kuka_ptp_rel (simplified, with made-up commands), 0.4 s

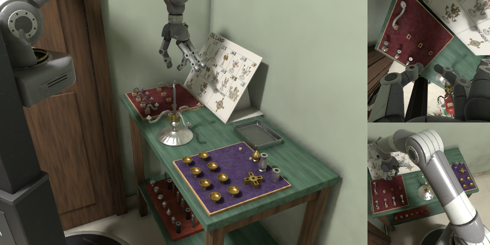R joints 19 51 8 83 -24 59 70, 660 -143 204, -7 1 -100, -7 -100 -1, 25, tips 0 -26 176, 30 122 159, 0 23 178, -30 125 156. Torso joints 919. Base. Camera -516 -772 712, 77 38 -51, 44 -90 -1

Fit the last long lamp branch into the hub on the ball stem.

PTP_REL {A1 -6.32, A2 8.92, A3 -1.78, A4 -12.19, A5 2.09, A6 6.14, A7 15.63}
GRIP(26.1)
